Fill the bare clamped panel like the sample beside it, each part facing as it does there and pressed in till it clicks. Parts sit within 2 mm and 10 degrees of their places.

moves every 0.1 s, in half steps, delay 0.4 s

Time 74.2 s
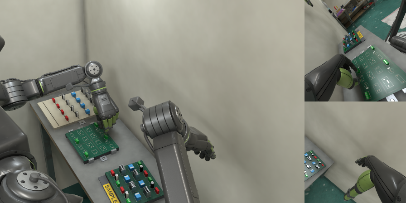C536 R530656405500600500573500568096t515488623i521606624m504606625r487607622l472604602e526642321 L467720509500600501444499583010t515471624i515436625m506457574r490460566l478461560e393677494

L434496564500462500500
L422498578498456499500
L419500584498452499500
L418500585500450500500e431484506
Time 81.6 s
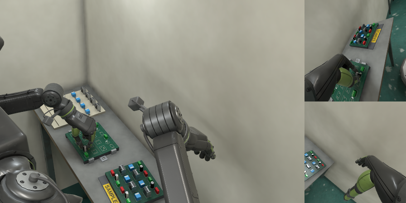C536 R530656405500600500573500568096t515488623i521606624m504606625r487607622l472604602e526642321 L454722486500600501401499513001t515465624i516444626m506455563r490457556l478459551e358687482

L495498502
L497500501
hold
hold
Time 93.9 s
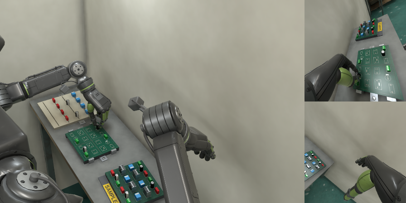C536 R530656405500600500573500568096t515488623i521606624m504606625r487607622l472604602e526642321 L461721516496600494410499543001t515464624i516442626m507455563r490458556l478459551e380681492

L500504500
L498502499500502500500
L499500497
hold
hold
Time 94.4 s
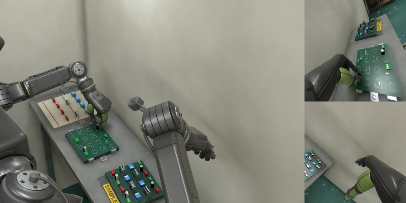C536 R530656405500600500573500568096t515488623i521606624m504606625r487607622l472604602e526642321 L461722516496600495411499546001t515464624i516442626m507455563r490458556l478459551e381681493

L499500502
L497498501
L496496500
L496498498
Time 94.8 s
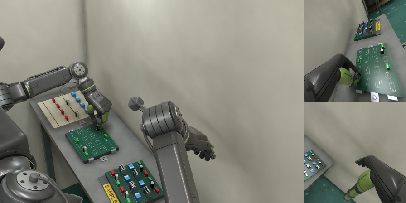C536 R530656405500600500573500568096t515488623i521606624m504606625r487607622l472604602e526642321 L461723516496600495412499547001t515464624i516442626m507455563r490458556l478459551e382681492

L498500499
hold
hold
hold
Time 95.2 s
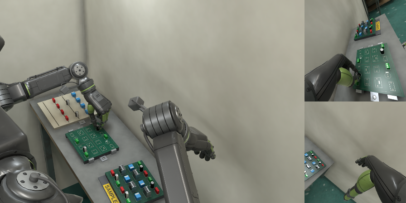C536 R530656405500600500573500568096t515488623i521606624m504606625r487607622l472604602e526642321 L461723516496600495412499547001t516464624i516442626m507455563r490458556l478459551e381681492

Lt501492497i501509497
Lt500499500i500501500
Lt500502500i500498500
Lt500504500i500496500
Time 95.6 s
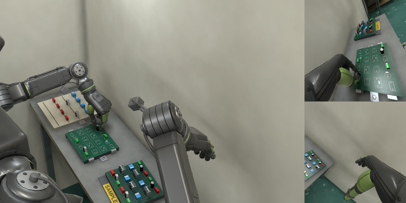C536 R530656405500600500573500568096t515488623i521606624m504606625r487607622l472604602e526642321 L461723516496600495412499547001t516464624i516442626m507455563r490458556l478459551e381681492

hold
hold
Lm500500502r500500503l500500503
Lm500501507r500501503l500501503
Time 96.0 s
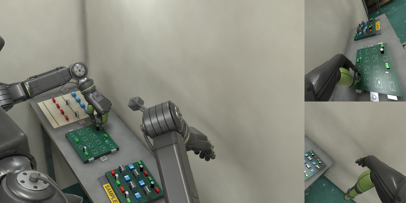C536 R530656405500600500573500568096t515488623i521606624m504606625r487607622l472604602e526642321 L461723516496600495412499547004t516467625i516440626m507455563r490458556l478459551e381681492

L499496497i499499499m500500505r500502507l501502506
L498490499t499500500m500500503r500501505l500501503
L498482499i499500500m499500502r500500504l500500503
L497478501r500500502l500500502
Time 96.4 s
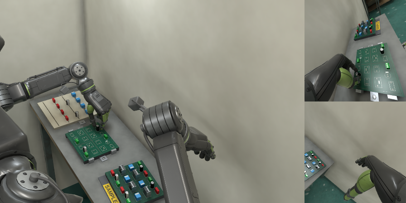C536 R530656405500600500573500568096t515488623i521606624m504606625r487607622l472604602e526642321 L461723516496600495412499547008t516469624i516438626m507455565r490458558l478459552e381681492

L492480502504500497500m500500502r500500502
L484486505506500497500m500500502r500500502
L481492506506500497500m500500502l500500501
L481498506506500497500m500500502
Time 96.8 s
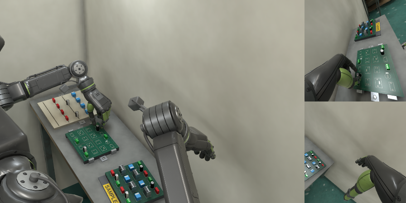C536 R530656405500600500573500568096t515488623i521606624m504606625r487607622l472604602e526642321 L461721516496600495412499547008t515469624i515437626m506456570r490460564l478460557e381681493

L485500503505500498500m500500502
Ll501501501
Lm500500501
hold
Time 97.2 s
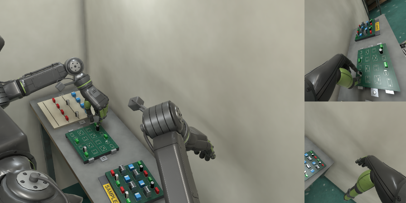C536 R530656405500600500573500568096t515488623i521606624m504606625r487607622l472604602e526642321 L459718517499600499412499547008t515469624i515437626m506456572r490460566l478460559e378680493

hold
L498498499
hold
L498504499501500498500
L500510500
L501514498
L502518496
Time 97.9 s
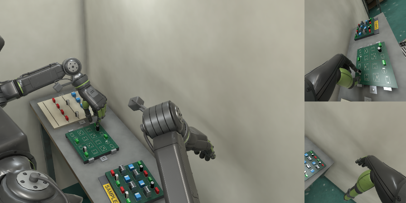C536 R530656405500600500573500568096t515488623i521606624m504606625r487607622l472604602e526642321 L457718518499600501412499547007t515469624i515437626m506456574r490460566l479461560e376680493

L501530498500500500500i500498500
L498538499
L493538501i499493502
L489534503i498490503
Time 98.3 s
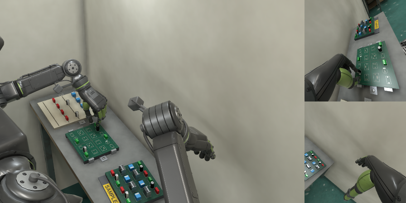C536 R530656405500600500573500568096t515488623i521606624m504606625r487607622l472604602e526642321 L458720518500600501412500547006t515469624i516440625m506456574r490460566l479461560e376681493

L487522502i498488504
L487510502i497486504
L489500503i497486504
L489494503i498487503
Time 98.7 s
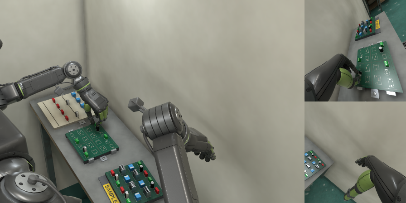C536 R530656404500600500573500568096t515488623i521606624m504606625r487607622l472604602e526642321 L460721517503600501412502547004t515469624i517445622m506456574r490460566l479461560e377682492

L495490502
L496490498i499494501
Li500502500
Li501507499
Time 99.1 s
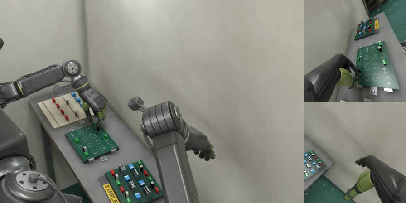C536 R530656405500600500573500568096t515488623i521606624m504606625r487607622l472604602e526642321 L458720518501600501412500547007t515469624i515437625m506456574r490460566l479461560e376681492

L498496499i501507498
Li501505499
hold
Li500501500
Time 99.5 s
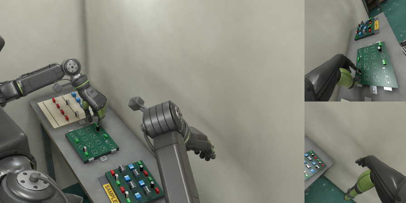C536 R530656405500600500573500568096t515488623i521606624m504606625r487607622l472604602e526642321 L457719518500600501412500547011t515469624i514431627m506456574r490460566l479461560e375681493

L498496499t500501500i499499500
L498494499
L493490505500496500500i500499500
L484490514500488500500
L466492529500476500500
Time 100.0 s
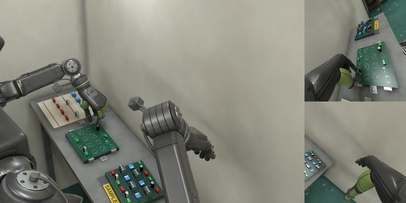C536 R530656405500600500573500568096t515488623i521606624m504606625r487607622l472604602e526642321 L457719518500600501412500547008t515469624i515437626m506456574r490460566l479461560e375681493

L447496549500462500500
L436500561500452500500
L431502565500448500500
L440506557500456500500
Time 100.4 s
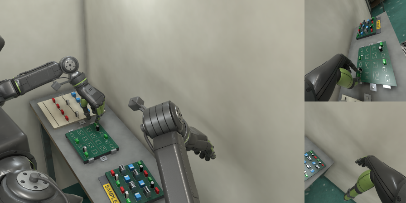C536 R530656405500600500573500568096t515488623i521606624m504606625r487607622l472604602e526642321 L455717520500600501409500541009t515470624i515436626m506456574r490460566l479461560e374680493

L459512539500470500500
L477514522500482500500
L489510508
L496504500
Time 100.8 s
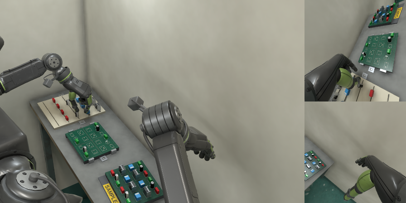C536 R530656405500600500573500568096t515488623i521606624m504606625r487607622l472604602e526642321 L441717533500600501400500507009t515470624i515436626m506456574r490460566l479461560e361679492

hold
hold
hold
hold
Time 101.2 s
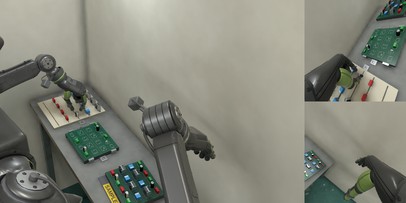C536 R530656405500600500573500568096t515488623i521606624m504606625r487607622l472604602e526642321 L437720538500600500400500496009t515470624i515436626m506456574r490460566l479461560e357679491

L501498498
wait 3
L499506497500496500500
L499514497499494502500
L499516497
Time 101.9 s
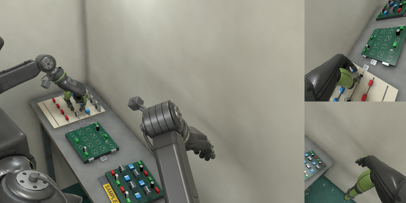C536 R530656405500600500573500568096t515488623i521606624m504606625r487607622l472604602e526642321 L437720538500600501400500496009t515470624i515436626m506456574r490460566l479461560e357679491

L498512499502498501500
L499506497
L499502497t500495500i500505500
L499500497500498500500e505508496
L498498499500496500500t500495500i500506500
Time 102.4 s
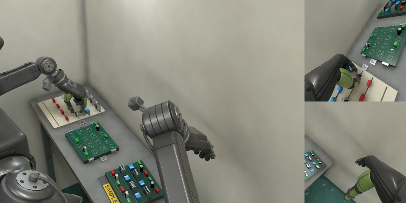C536 R530656405500600500573500568096t515488623i521606624m504606625r487607622l472604602e526642321 L437723537499600500400499493009t515470624i515436626m506456574r490460566l479461560e357680490

L500498500t501495500i501506500
L498500499t501496499i501505499
Lt501490497i502510496m500500498r500500498l500500498
Lt502484494i503516493m500500497r500500497
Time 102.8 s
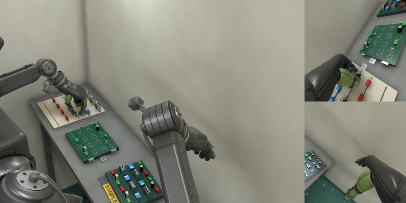C536 R530656405500600500573500568096t515488623i521606624m504606625r487607622l472604602e526642321 L437724537498600501400499492004t515467624i515440626m506456574r490460566l479461560e357681489

L498500499t502483493i503516493m500500497l501500497
Lt502482493i503517493m500500497r500500497
Lt501483494m500500497r500500497l501499497
Lm500500497r500500497
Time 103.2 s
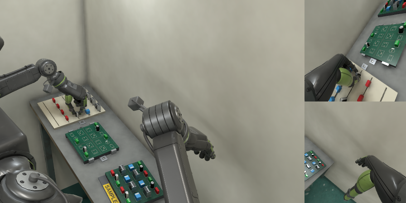C536 R530656405500600500573500568096t515488623i521606624m504606625r487607622l472604602e526642321 L437724537498600501400499491002t515466625i516442626m506456574r490460566l479461559e357681489

Lt501487496i500513495m500500497r500500497l500500498
L498494499t502493498i499508497m500500497r500500497l500500498
L499486497i500508498m500500497l500500498
L501472494t503492498m500500497r499499498l500499498
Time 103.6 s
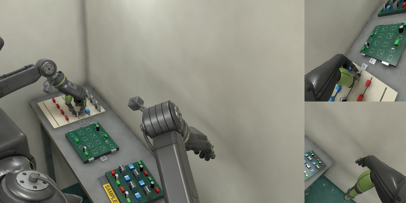C536 R530656405500600500573500568096t515488623i521606624m504606625r487607622l472604602e526642321 L437724537498600501400499491000t515464624i518442625m506456569r490460562l479461556e357681489

L501462485m500499498
L503464461
L507474436t500492498r500498499l500499499
L511486411498502499500
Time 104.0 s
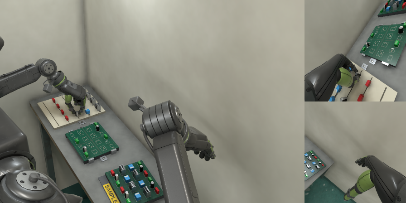C536 R530656405500600500573500568096t515488623i521606624m504606625r487607622l472604602e526642321 L437723537498600501400498491001t515465624i516442625m507456566r491460558l479460553e357681489

L513496396t500490497i501510496
L513502396t501488496i502512496m500500499
L511506408501502498500t501486495i502513495
L508514434t501485495i502515495
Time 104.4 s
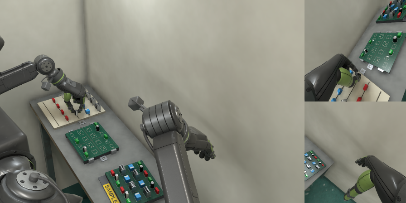C536 R530656405500600500573500568096t515488623i521606624m504606625r487607622l472604602e526642321 L438717529498600501400499491002t516465624i516442626m507455564r490459557l479459552e354680488

L506518460t501484495i502516494r500499499
L501514480497500501500t501484494i503517493
L499508493t501483494i503518493
L498504499
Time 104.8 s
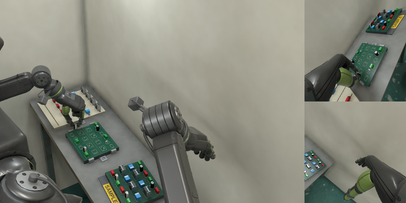C536 R530656405500600500573500568096t515488623i521606624m504606625r487607622l472604602e526642321 L441717508499600501400499492001t516465624i516442626m507455563r490457556l478459551e349683483

hold
hold
hold
hold
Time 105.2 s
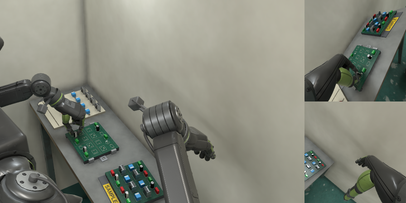C536 R530656405500600500573500568096t515488623i521606624m504606625r487607622l472604602e526642321 L442721502499600500400499493001t516464624i516442626m507455563r490457556l478459551e348685480

hold
L499496502
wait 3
L498500499501512498500
L498502499500522496500
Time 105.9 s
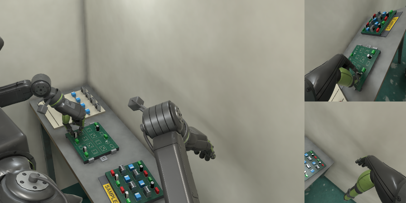C536 R530656405500600500573500568096t515488623i521606624m504606625r487607622l472604602e526642321 L442721503499600500400499493001t515464624i516442626m507455563r490457556l478459551e348685480

L498504499499520497500
L499504497499512497500
L499504497
L496502498500502500500
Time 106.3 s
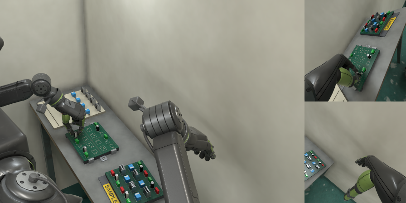C536 R530656405500600500573500568096t515488623i521606624m504606625r487607622l472604602e526642321 L442721503500600501400500499001t515464624i516442626m507455563r490457556l478459551e348685481

L498500499
L500500500
hold
L497498496
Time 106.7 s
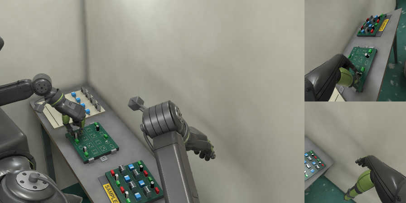C536 R530656405500600500573500568096t515488623i521606624m504606625r487607622l472604602e526642321 L442722503501600500400501506001t515464624i516442626m507455563r490457556l478459551e348684482

hold
L496498500
L497500501
L500500500
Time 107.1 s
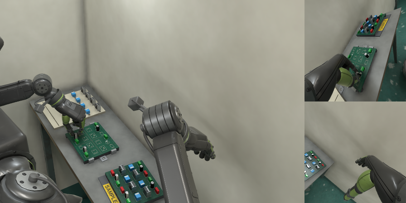C536 R530656405500600500573500568096t515488623i521606624m504606625r487607622l472604602e526642321 L442722503501600500400501507001t515464624i516442626m507455563r490457556l478459551e348684482

hold
hold
hold
Lt500491497i501509497
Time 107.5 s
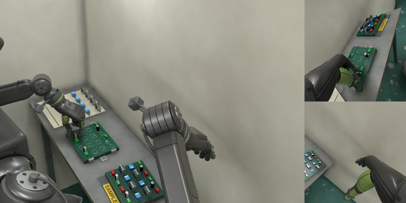C536 R530656405500600500573500568096t515488623i521606624m504606625r487607622l472604602e526642321 L442723503501600500400501507001t515464624i516442626m507455563r490457556l478459551e348684482

Lt500501500i500501500
Lt500502500i500498500
Lt500504500i499496500
hold
Li499497500m500500501r500500501
Li500499500m500499504r500501502l501502503
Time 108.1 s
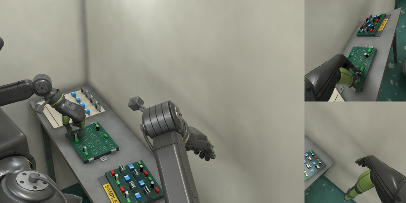C536 R530656405500600500573500568096t515488623i521606624m504606625r487607622l472604602e526642321 L442723503501600500400501507002t515465624i516442626m507455563r490457556l478459551e348684482

Lm500501507r500502506l500502505
L498496499m500501504r500501503
L498490499m500501506r500501506
L498482499m500501504r500501505l501500502
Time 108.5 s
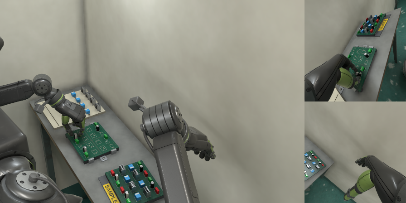C536 R530656405500600500573500568096t515488623i521606624m504606625r487607622l472604602e526642321 L442723503501600500400501507008t515469624i515438626m507455563r490457556l478459551e348684482

L496478500m500501504
L491482500m499500502l500500502
L487486500501500503500r500500501l500500502
L482492500
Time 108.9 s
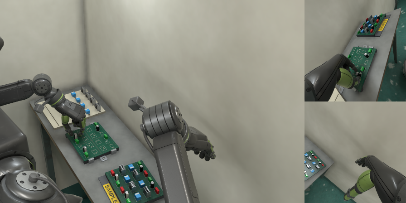C536 R530656405500600500573500568096t515488623i521606624m504606625r487607622l472604602e526642321 L442722503501600500400501507008t515469624i515437626m507456569r490459561l478461556e348684482

L481496501m500500501l500500501
L484500500l500500501
hold
hold
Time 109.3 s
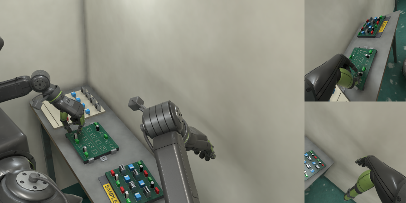C536 R530656405500600500573500568096t515488623i521606624m504606625r487607622l472604602e526642321 L441718503500600500400500507007t515469624i515437626m506457574r490459566l479461558e347682483

hold
L500504500501500503500
L499510497
L501514498
